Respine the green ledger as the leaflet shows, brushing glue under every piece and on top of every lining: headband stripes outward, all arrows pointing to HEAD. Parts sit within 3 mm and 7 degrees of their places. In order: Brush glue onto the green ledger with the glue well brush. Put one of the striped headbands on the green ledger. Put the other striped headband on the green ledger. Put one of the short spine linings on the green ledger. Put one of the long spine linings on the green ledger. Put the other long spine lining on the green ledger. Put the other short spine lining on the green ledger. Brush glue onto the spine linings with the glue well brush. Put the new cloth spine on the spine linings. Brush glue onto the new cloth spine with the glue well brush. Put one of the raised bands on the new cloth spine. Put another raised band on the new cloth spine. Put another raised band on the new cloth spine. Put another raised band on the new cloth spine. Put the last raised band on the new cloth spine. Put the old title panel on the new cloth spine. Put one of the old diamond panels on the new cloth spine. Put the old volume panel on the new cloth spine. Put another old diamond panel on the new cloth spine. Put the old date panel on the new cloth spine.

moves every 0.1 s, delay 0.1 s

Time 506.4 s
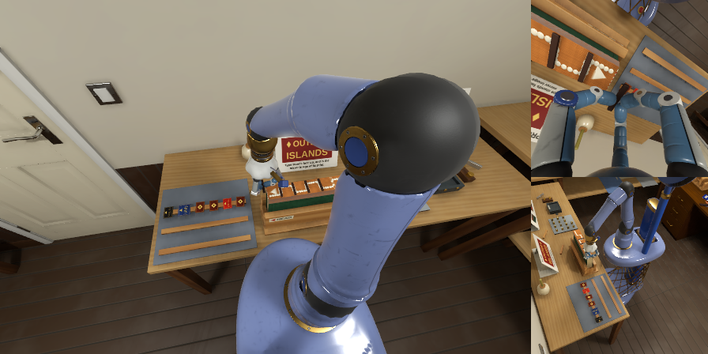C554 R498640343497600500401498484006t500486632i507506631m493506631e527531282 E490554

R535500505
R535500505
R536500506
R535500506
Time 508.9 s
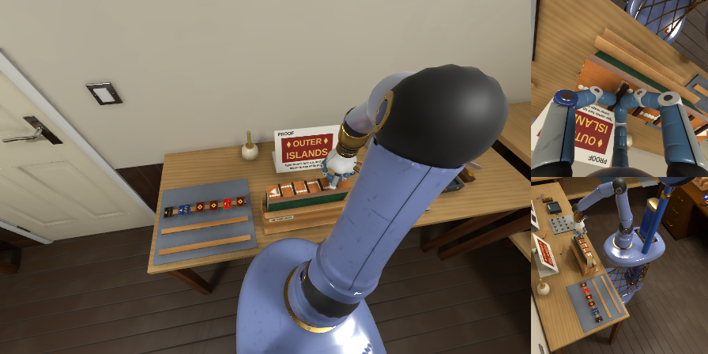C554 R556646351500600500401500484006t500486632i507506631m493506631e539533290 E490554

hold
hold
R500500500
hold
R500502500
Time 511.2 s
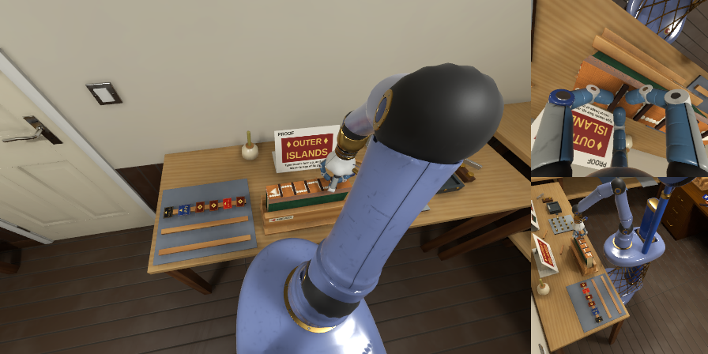C554 R556648351500600500401500484020t500482632i516509632m484509632e539534291 E490554

R491497497
R493503498
R497504499
hold
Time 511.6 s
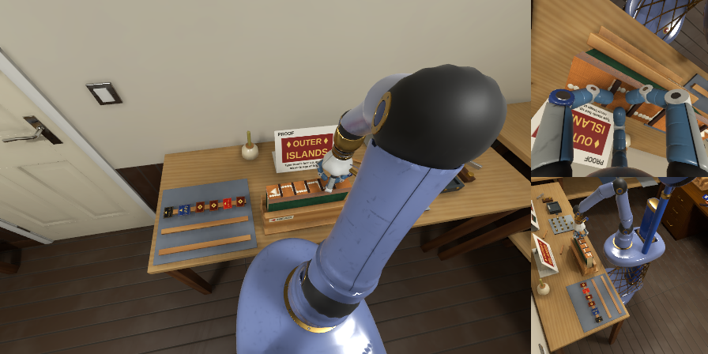C554 R553647350500600500401500484020t500482632i516509632m484509632e538533290 E490554

Rt500499501
R500502500t500499502
Rt500498502
hold
Rt500498503
R502499500
R505498501t500497503
R507500501
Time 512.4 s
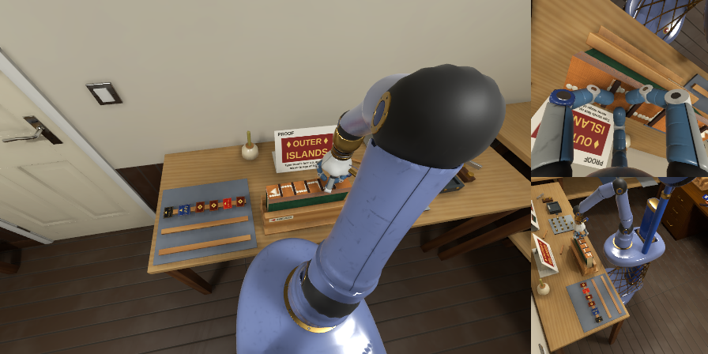C554 R553647350500600500401500484020t500483632i516509632m484509632e538533290 E490554

R507503501
R505504501t500499501
R503502501t500501499
R503501501t500501499
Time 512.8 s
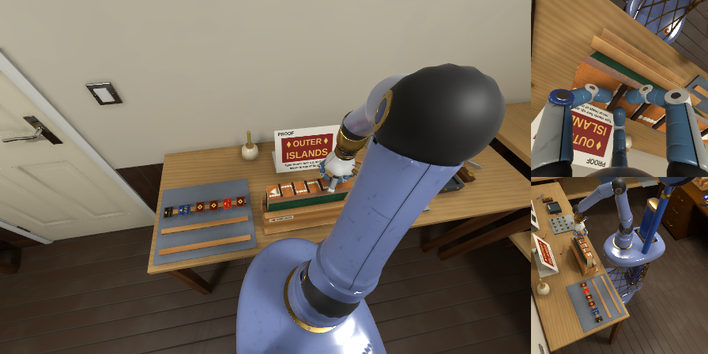C554 R555648351500600500401500484021t500480634i516509632m484509632e539533291 E490554

R503500501
hold
R501500500
hold
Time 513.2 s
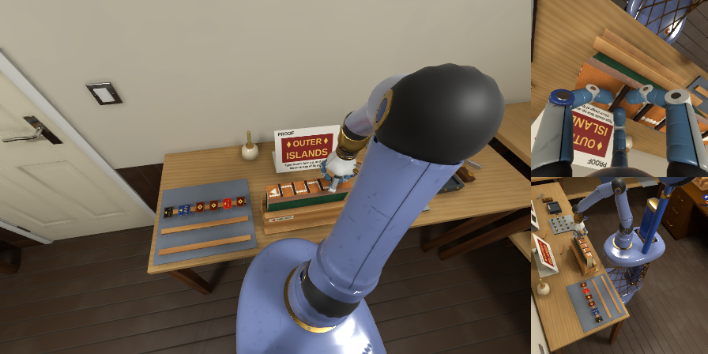C554 R556648351500600500401500484021t500481633i516509632m484509633e539534291 E490554

hold
R501500500
hold
R501500500i500500501
hold
R499500500
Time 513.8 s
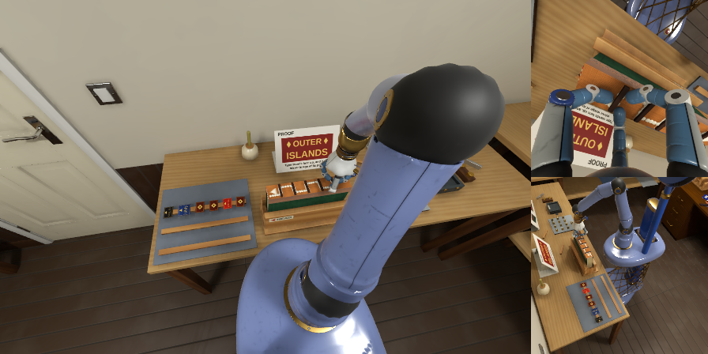C554 R557648351500600500401500484021t500481633i516509633m484509633e539534291 E490554

R497500500
hold
Ri500500499
hold
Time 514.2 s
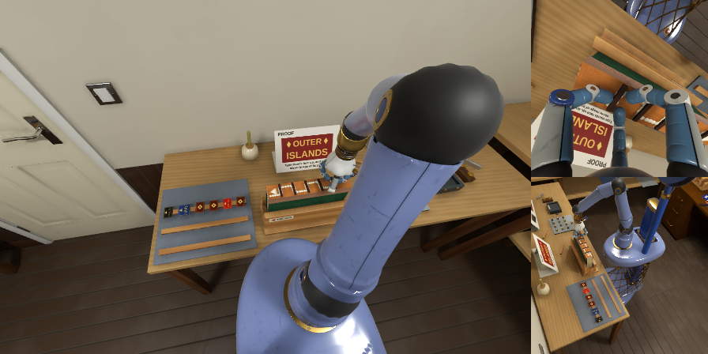C554 R556648351500600500401500484021t500481633i516509632m484509633e539534291 E490554

hold
R499496499
R497492499i500500501
R492493498
R490497498
R492500499
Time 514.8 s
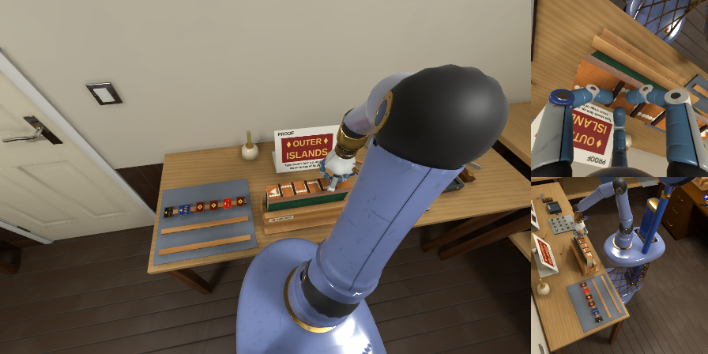C554 R554646350500600500401500484021t500481633i516509633m484509633e538533289 E490554

hold
R500501500
R500503500
R500504500
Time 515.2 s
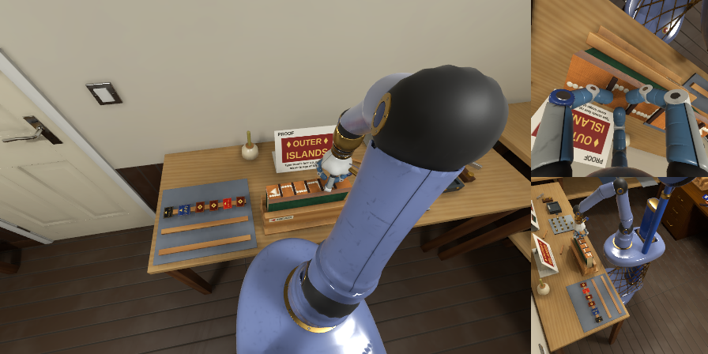C554 R552646350500600500401500484021t500481633i516509633m484509633e537533289 E490554

R500504500
hold
hold
hold
hold
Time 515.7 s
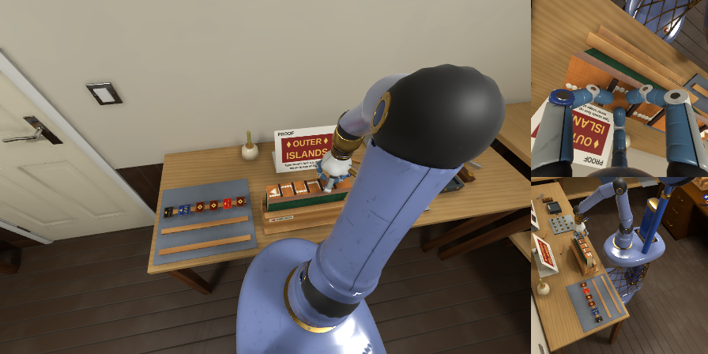C554 R553647350500600500401500484020t500482632i516509633m484509633e538533290 E490554

hold
R503499500
R507497501t500499502
R508500501
R507503501t500500501
R503504501t500500499
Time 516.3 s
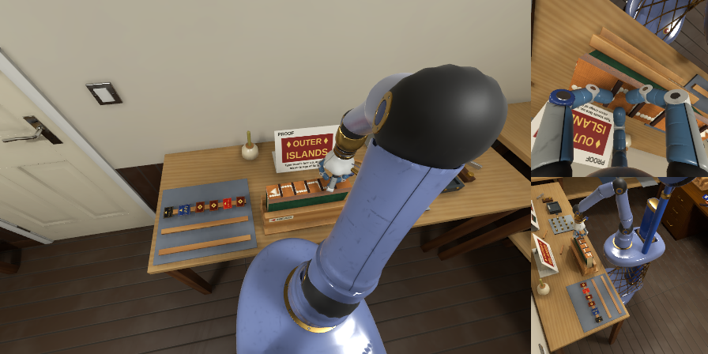C554 R555647350500600500401500484021t500481633i516509633m484509633e538533290 E490554

R500504500
R498503500t500497502
R497502500t500497503
R497502500
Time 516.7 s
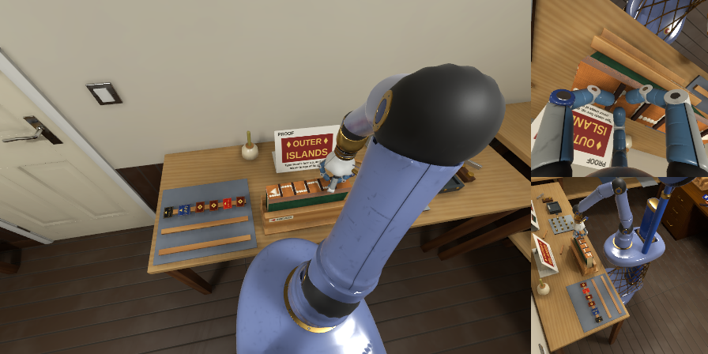C554 R555648351500600500401500484020t500483630i516509633m484509633e538533291 E490554

Rt500497504
R498502500
hold
Rt500497504
hold
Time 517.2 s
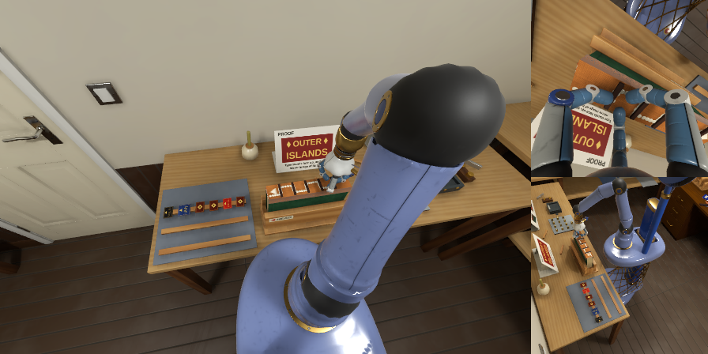C554 R555647351500600500401500484021t500482631i516509633m484509633e538533290 E490554

R499503500t500498505
R501503501
R503503501t500497505
R503503501
hold
Rt500493505
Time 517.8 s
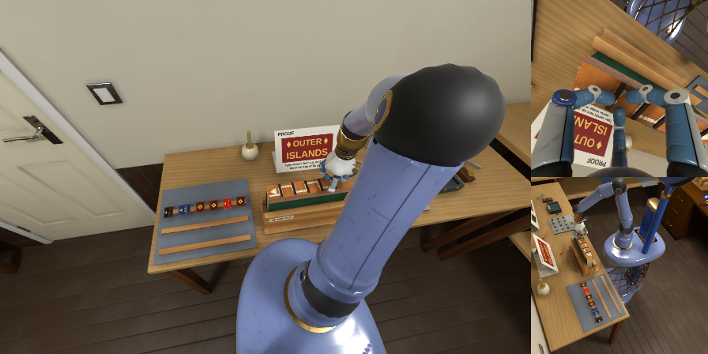C554 R556647351500600500401500484019t500485631i516509633m484509633e539533291 E490554

hold
R500503500t500492506
R499503500t500491506
R498503500
R498503500t500491506
R498503500t500491506
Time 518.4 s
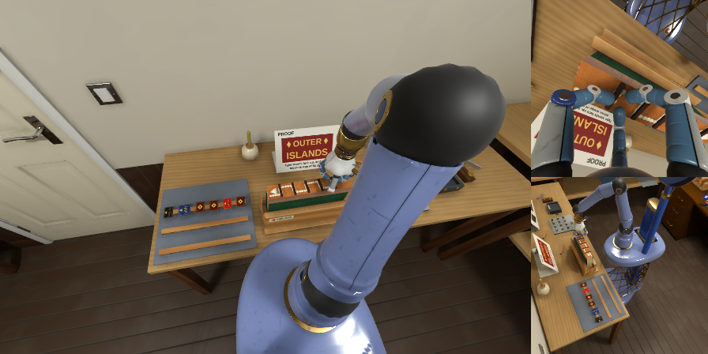C554 R555647351500600500401500484020t500483632i516509633m484509633e539533291 E490554

hold
R499504500t500492506
Rt500492506
hold
hold
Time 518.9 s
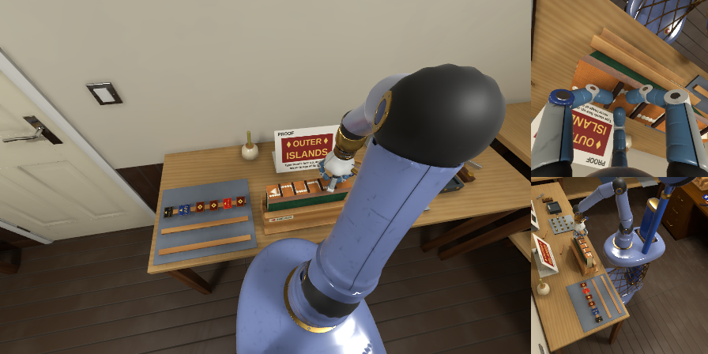C554 R555647351500600500401500484021t500481632i516509633m484509633e538533290 E490554

R500501500
R500499501
R503499501
R506500501t500497502
Rt500505497
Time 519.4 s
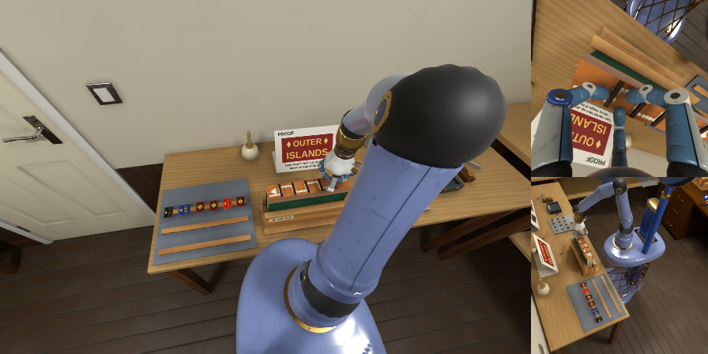C554 R555647351500600500401500484025t500475637i516509633m484509633e538533290 E490554

R502500500t500507496
R500503500t500505496
R500505500
R500504500t500501499
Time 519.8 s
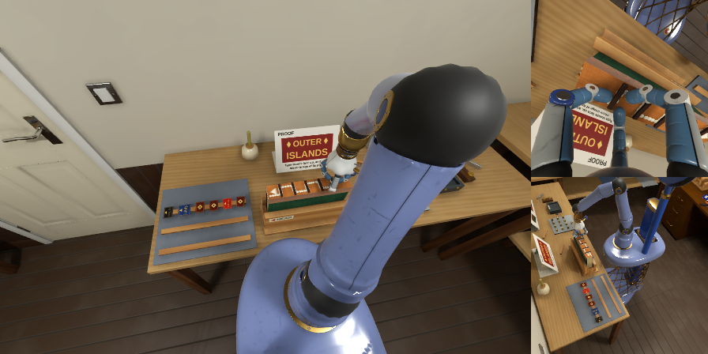C554 R556647351500600500401500484021t500481634i516509633m484509633e539533291 E490554

hold
R498500500
R497500500i501500500
R496500500
